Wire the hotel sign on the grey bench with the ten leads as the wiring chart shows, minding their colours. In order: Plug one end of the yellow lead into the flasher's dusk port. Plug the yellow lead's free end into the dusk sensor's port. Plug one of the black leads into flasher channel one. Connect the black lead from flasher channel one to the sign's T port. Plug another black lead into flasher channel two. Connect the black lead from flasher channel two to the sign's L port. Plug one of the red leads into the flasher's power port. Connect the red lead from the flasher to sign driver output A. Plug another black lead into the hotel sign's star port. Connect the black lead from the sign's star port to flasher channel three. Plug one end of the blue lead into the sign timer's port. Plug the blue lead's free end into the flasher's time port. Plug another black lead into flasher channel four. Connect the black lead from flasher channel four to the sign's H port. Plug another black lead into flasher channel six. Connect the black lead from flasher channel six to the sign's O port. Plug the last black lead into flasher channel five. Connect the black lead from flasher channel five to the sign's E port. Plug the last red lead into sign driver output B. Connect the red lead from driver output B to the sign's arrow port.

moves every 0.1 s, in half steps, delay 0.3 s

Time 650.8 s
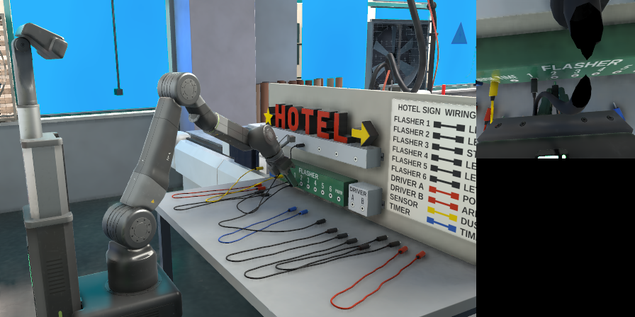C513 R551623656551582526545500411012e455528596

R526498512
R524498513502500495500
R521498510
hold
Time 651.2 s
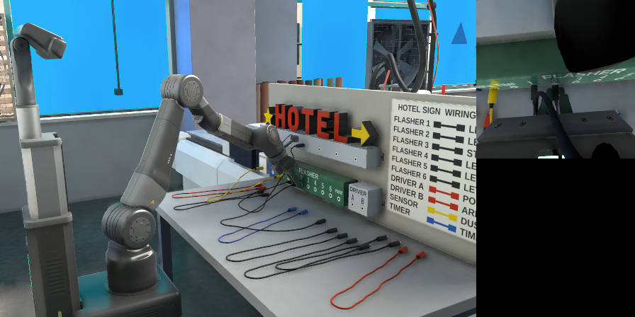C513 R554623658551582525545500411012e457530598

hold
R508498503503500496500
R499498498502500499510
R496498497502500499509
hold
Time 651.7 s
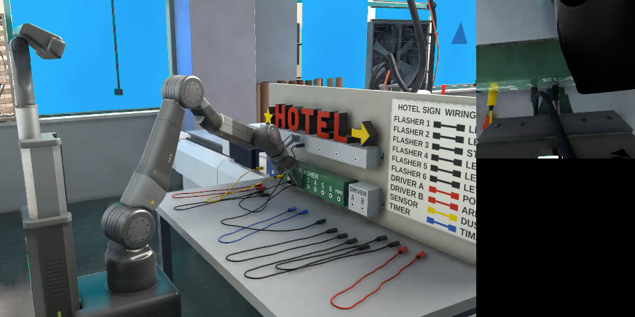C513 R554623658551583525545500410012e458531599

hold
hold
hold
hold
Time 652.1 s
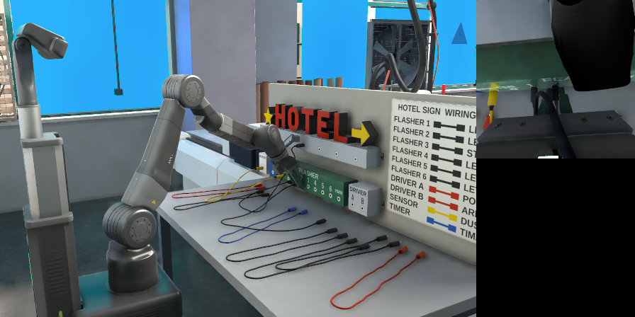C513 R554623658551582526545500411012e457530598

hold
R491492495
R485484492
R472470485
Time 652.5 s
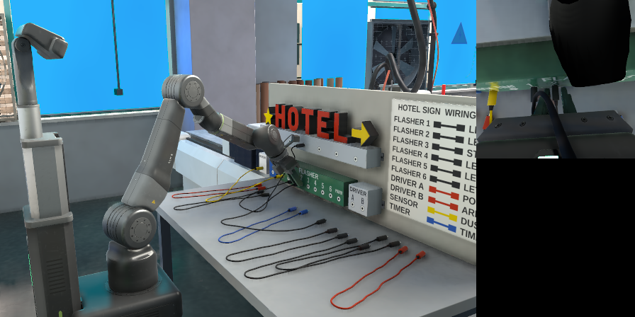C513 R554623658551582526545500410021e457530598

R463458478
R450446471
R443436466500498500500
R440432460500496500500
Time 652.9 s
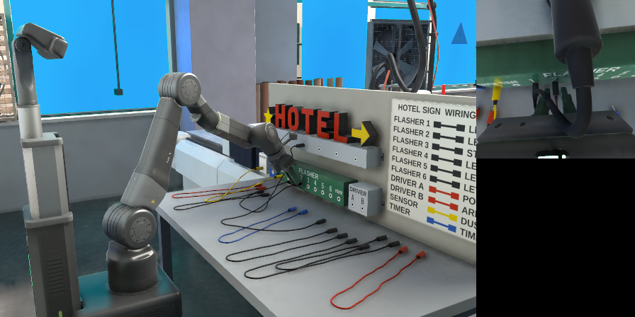C513 R551620656551582526545500411021e454528595

R443432457500496500500
R451442450500496500500
R464454444498494501500
R482476435498494501500
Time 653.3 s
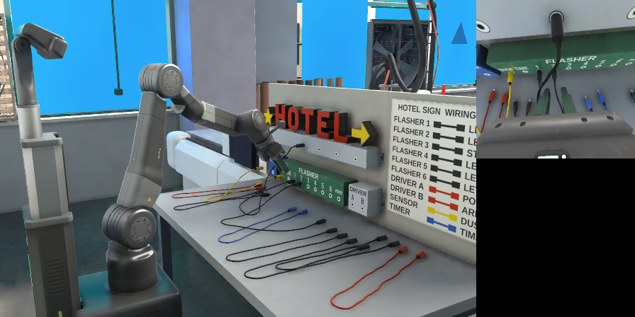C513 R539606649551582527546500411021e441521584

R500496427500496500500
R519516421500496500500
R532532420500496500500
R539540421500496500500
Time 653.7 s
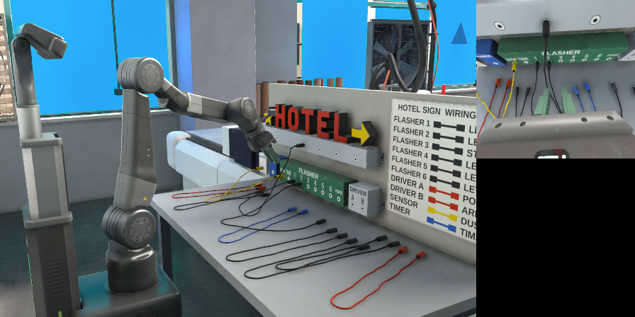C513 R531597637550582528550500413021e430517572

R541544420500496500500
R542548422498496501500
R543548423498496501500
R543546423500496500500
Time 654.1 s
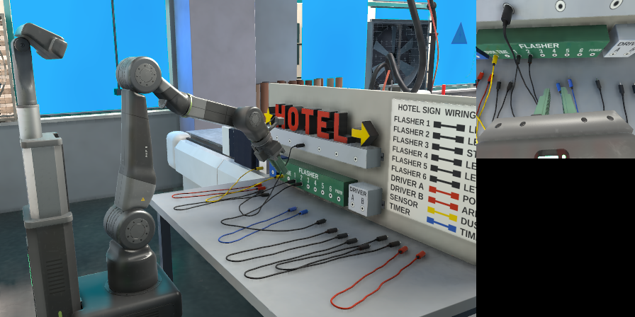C513 R537603619549582531553500415021e431516568

R543546423499496498500
R543548432499496498500
R540548445500496500500
R534542461
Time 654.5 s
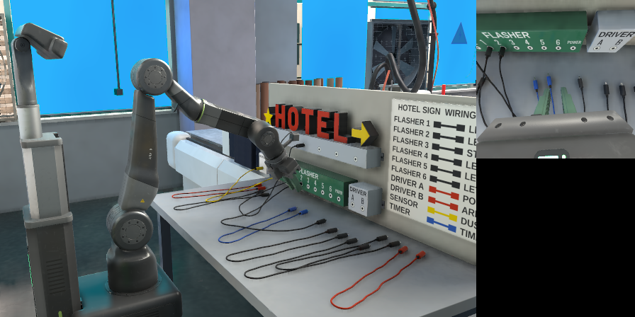C513 R547613602547582532555501417021e440518569

R529534477497498499500
R519524493
R510514502500500500500
R504506503
